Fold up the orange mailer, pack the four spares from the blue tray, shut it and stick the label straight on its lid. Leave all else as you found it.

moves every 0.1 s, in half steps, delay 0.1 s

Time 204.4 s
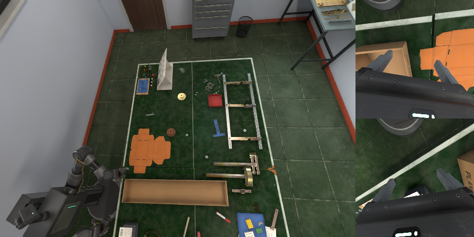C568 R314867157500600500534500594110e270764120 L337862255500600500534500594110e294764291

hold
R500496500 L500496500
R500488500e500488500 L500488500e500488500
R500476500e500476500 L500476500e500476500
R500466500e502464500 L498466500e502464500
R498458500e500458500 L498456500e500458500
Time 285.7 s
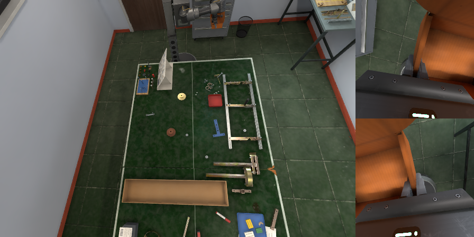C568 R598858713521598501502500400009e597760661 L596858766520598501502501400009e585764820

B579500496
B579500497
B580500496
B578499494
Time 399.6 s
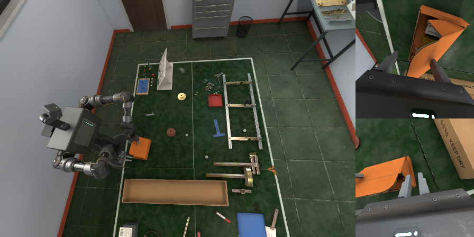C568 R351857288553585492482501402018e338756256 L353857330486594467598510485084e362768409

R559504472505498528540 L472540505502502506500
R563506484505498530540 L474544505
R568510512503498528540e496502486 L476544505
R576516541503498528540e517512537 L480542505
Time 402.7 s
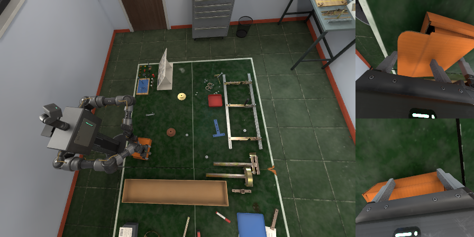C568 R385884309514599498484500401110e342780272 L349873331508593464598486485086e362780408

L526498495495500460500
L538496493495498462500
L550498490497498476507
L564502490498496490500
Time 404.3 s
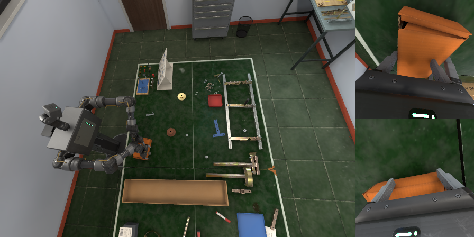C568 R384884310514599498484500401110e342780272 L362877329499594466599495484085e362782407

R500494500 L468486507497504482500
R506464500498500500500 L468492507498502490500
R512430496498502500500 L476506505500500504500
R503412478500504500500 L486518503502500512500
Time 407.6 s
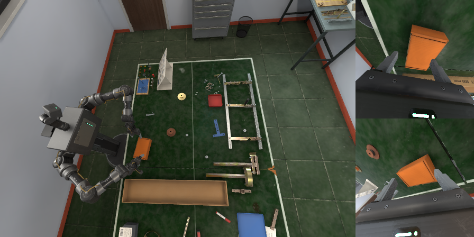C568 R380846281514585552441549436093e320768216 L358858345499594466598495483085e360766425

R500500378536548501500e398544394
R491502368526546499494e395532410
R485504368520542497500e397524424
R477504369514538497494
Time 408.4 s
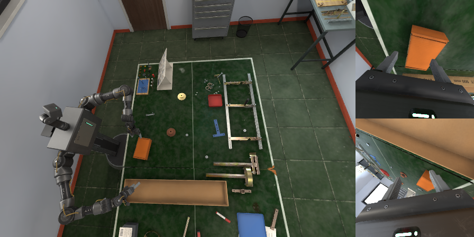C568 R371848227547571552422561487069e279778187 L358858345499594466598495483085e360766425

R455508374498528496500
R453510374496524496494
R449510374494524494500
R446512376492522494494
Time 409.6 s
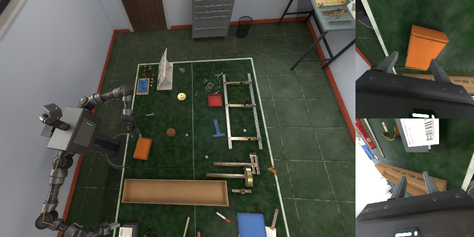C568 R334856150570571509428570503040e241779182 L358858345499594466598495483085e360766425

R436520390478514497500
R457512429484508499500
R485504475
hold
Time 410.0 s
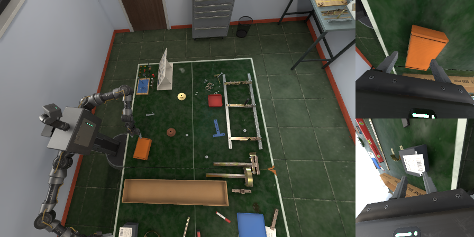C568 R327859137571571499429571501040e239780182 L358858345499594466598495483085e360766425

hold
hold
hold
R500500500
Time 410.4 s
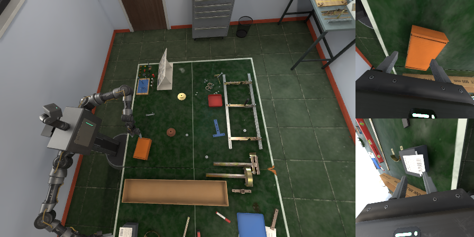C568 R327859137570571499429570501040e239780182 L358858345499594466598495483085e360766425

R500502500
hold
hold
hold
R512526502
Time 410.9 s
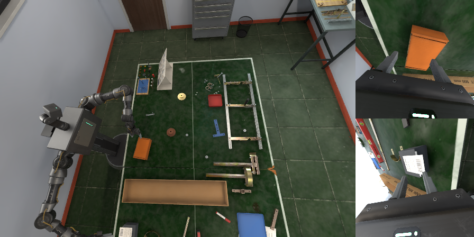C568 R327859137570571499429570501040e239780182 L358858345499594466598495483085e360766425

R524554501500502498500
R532572501
R530568499
R534554501
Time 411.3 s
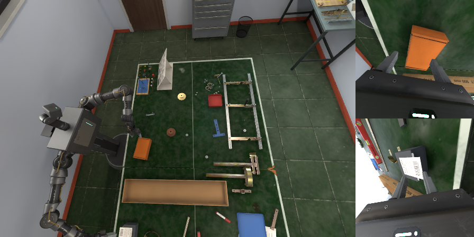C568 R333871138571570499430571501040e249786182 L358858345499594466598495483085e360766425

R534538501
R530522501
R524510499
R512492500
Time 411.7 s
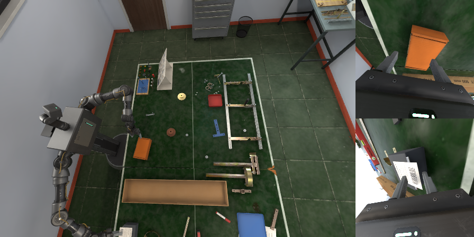C568 R339877138571570499430571501040e257792184 L358858345499594466598495483085e360766425

R500480498500500500484
R490478500
R486488503500500500470
R488494502
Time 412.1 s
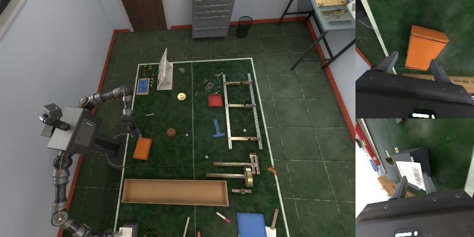C568 R338874137571570499430571501019e255790183 L358858345499594466598495483085e360766425

R494496500500500500481
R498496500
R494498500
hold
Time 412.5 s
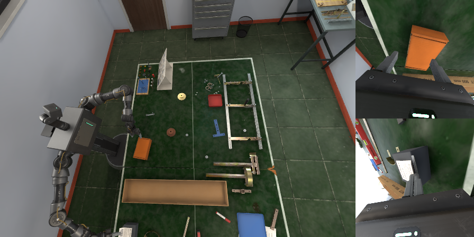C568 R338873138572570498430572501000e254789183 L358858345499594466598495483085e360766425

hold
R500498498
R502492498
R510472500
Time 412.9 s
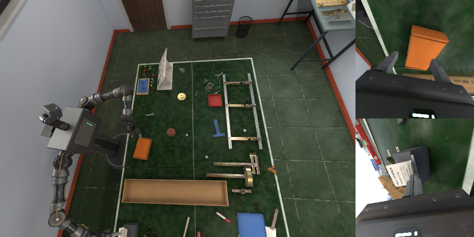C568 R338872137571570499430571501000e253788183 L358858345499594466598495483085e360766425

R518456501
R524442501
R528440499
R526440499
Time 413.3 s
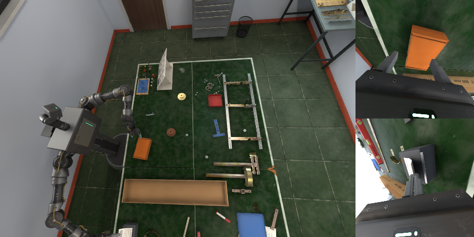C568 R342862137571570498430571501000e253784182 L358858345499594466598495483085e360766425

R520438499
R510432502
R502430502
R500452500
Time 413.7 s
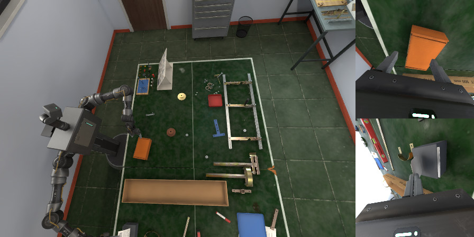C568 R345848137571570498430571501000e251779182 L358858345499594466598495483085e360766425

R500482500
hold
hold
hold
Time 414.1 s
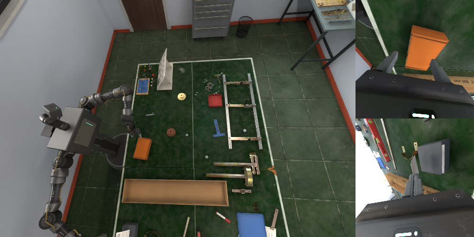C568 R345846137571570499430571501000e251779182 L358858345499594466598495483085e360766425

R542498543500490498500 L513494516503522482496
R581498583500480498500 L527490529509544466491
R602498606500474496500e554500504 L537486537513556460500
R598500607500474496500e558496506 L539484541517556459495
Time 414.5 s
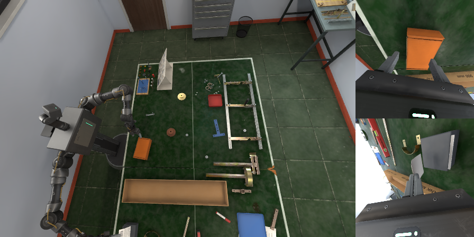C568 R355845148572570505431572495000e258779182 L361856349507595469591482463076e359762426

R592498611500474496500 L540478543519554459500
R586498615500476496500 L540474545521554459495
R578498615500476496500 L540472551523554461500
R574498623500474496500 L540468555525554461495e485458521
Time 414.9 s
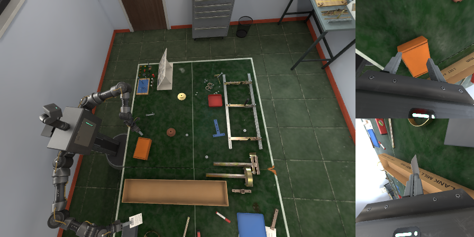C568 R374845171572568518435574483000e270780184 L369852358523594476562467429066e357755429

R567500626500474496500 L540464557529552463500
R563498628500474496500 L542458559531552463495
R555498628502474496500 L540452561533550465500
R549496634500472496500e557500522 L540450567537548465494
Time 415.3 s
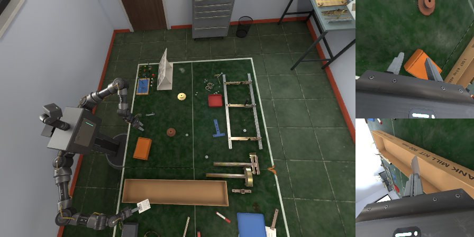C568 R389845201568565533442576470000e281781188 L379842371542589484516475405056e353747434

R543496637500472496500e557498524 L538444569539548467500
R537494637500474496500e553496526 L534444567539544469500
R527494641500472498500 L522462543525528479500e481486529
R517492639500472498500 Le494502512
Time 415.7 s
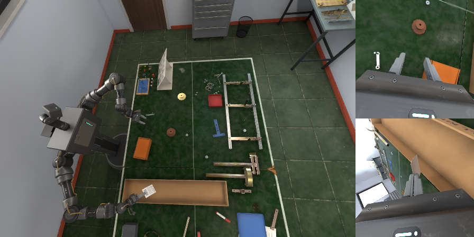C568 R396845226563564544450577460000e293780194 L385832383556582491486498401050e348741441

R509492640500472498500 L502498502
R501492640500472498500
R491494642500470498500
R481494643500470500500 L498500500
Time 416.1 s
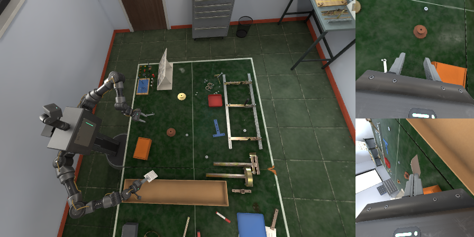C568 R398843255553564556460577450000e303781200 L386832384557582491484500401050e348741442

R471496643498470500500e551492538
R465498637498470502500
R453500632498470502500
R443504628498470504500
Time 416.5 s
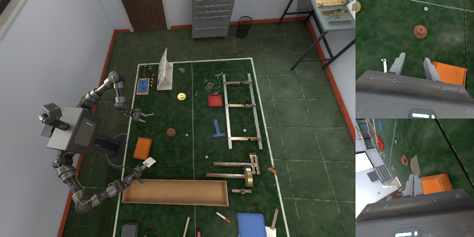C568 R391842284540565565471576442000e313780208 L386832384557582491484500401050e348741442

R430504625496468504500
R420506619494468506500
R410510609492468508500e538490545
R407514595492470508500e538490545
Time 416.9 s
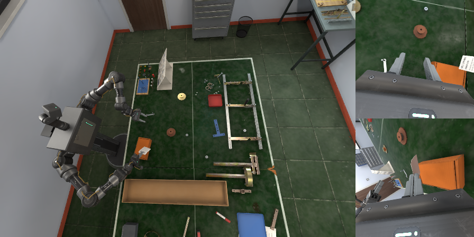C568 R376844310523568570482573434000e321779217 L386832384557582491484500401050e348741442

R438510558494480506500e525492531
R477502519
hold
R500500496
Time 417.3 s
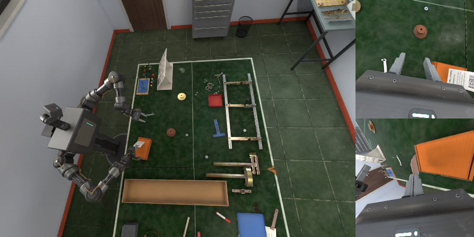C568 R366845320512571569488570430000e324778221 L386832384557582491484500401050e348742442

R500506498
R500530496
R500554492
R500558492
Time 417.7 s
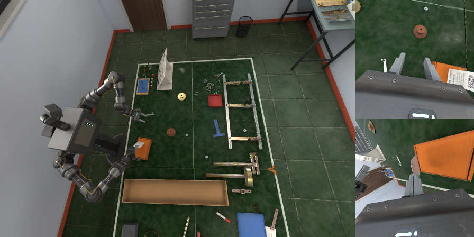C568 R366849319512571569488570430000e324782221 L386832384557582491484500401050e348742442

R500546494502500498500
R500536498
R498532498
R498528492
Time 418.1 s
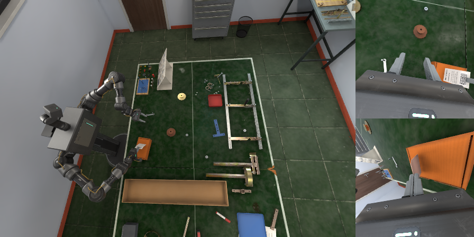C568 R366859318512570570488571431000e323788221 L386832384557582491484500401050e348742442

R497526482
R495528476
R495532476
R495534482e492510494
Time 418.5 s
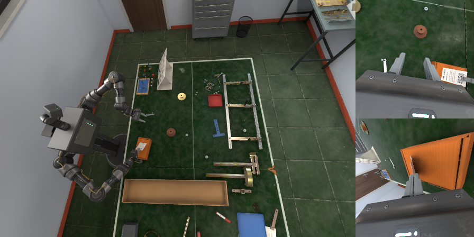C568 R365865314512570570488571431000e321792219 L386832384557582491484500401050e348742442

R497536486e496514500
R500532492
R498530494500502502520
R498518496
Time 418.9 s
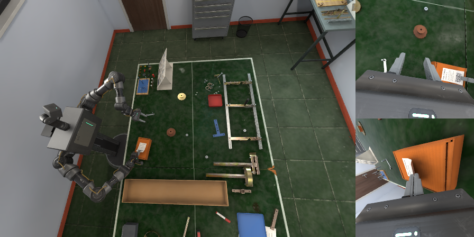C568 R365872312512570570488571431000e320795219 L386832384557582491484500401050e348741442

R500508498500500500500
hold
R500500502496500500509
R500502504474500505500
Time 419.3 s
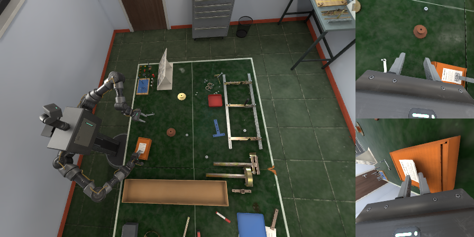C568 R365874311512570570488571431027e321795220 L386832384557582491484500401050e348741442

R500504506450500510511
R500504508436500512500
R500508504428500513507
R500510496426500513500
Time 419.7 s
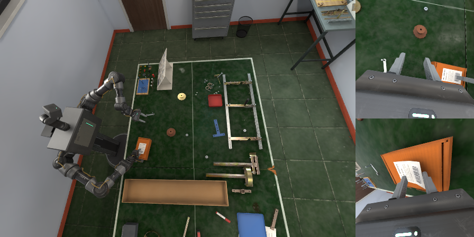C568 R364875312507590542484543411046e334783239 L386832384557582491484500401050e348741442

R500508488430500511500e554446664 Le500498500
R497500482450500508500
R497488482472500505500
R498472490
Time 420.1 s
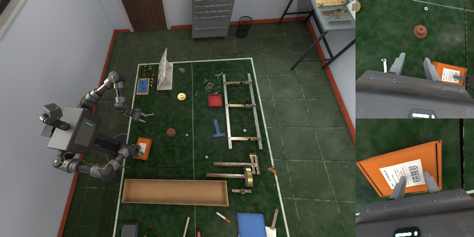C568 R364876310501600503482503402047e341774261 L386832384557582491484500401050e348741442

R500458508
R505464534
R510478554
R508492542
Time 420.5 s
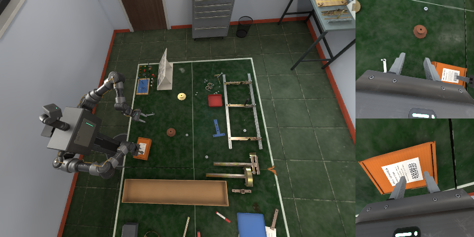C568 R365868315500600500482500402047e341770267 L386832384557582491484500401050e348741442

hold
hold
hold
hold
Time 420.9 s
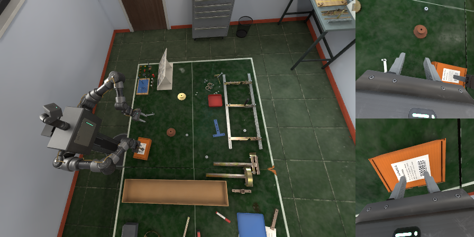C568 R366868317500600500482500402047e342770269 L386832384557582491484500401050e348741442

R500498502
R500498504
R500498502
hold
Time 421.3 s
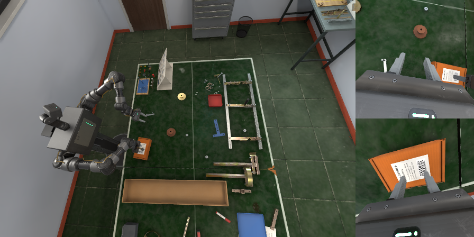C568 R366868318500600500482500402047e342770269 L386832384557582491484500401050e348741442

hold
hold
hold
R503520522
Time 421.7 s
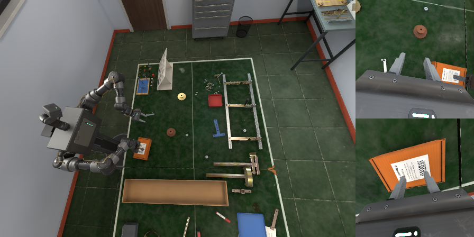C568 R366868318500600500482500402047e342770269 L386832384557582491484500401050e348741442

R506542542
R503552536
R503548514
R500540500
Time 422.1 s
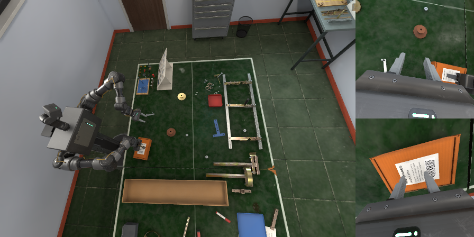C568 R366877324499600500482500402047e342778276 L386832384557582491484500401050e348741442

R500528496500500498500
R500514498
R500510498
R500496498
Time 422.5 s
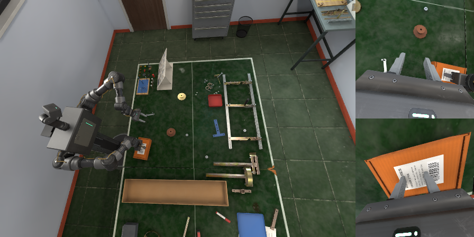C568 R366880324501600500482500402047e342779277 L385832384557582491484500401050e348741442

R498480494
R495478472
R488490450
R490514458
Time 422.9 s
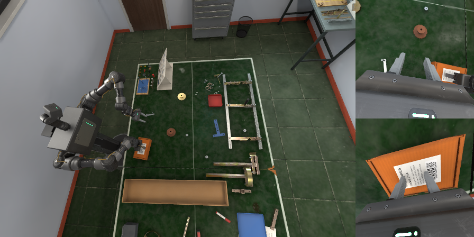C568 R366877320500600500482500402047e342777271 L386832384557582491484500401050e348741442

R497530482e500516492
R502526500e500512508
hold
hold
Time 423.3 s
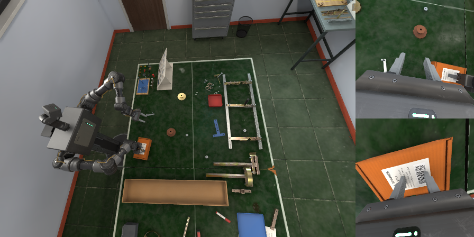C568 R365880316501600500482500402047e342778269 L385831384557582491484500401050e348741442

hold
R500492504
R500470504500500502504
R500434502
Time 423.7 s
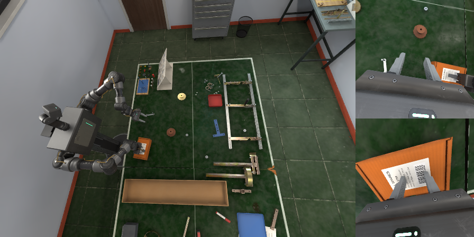C568 R365878316500600500482500402047e342777269 L386832384557582491484500401050e348741442

R500406500500500500508
R498394498
R498396498500500500505
R500398500e488424492
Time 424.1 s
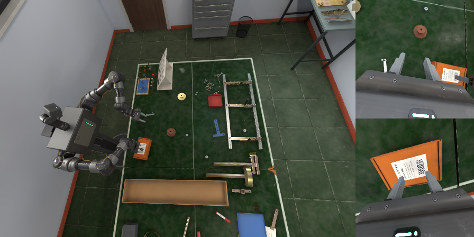C568 R365860316501600500482500402060e341763266 L386832384557582491484500401050e348741442

R500404502e486426497
R500438500
R498476500
hold
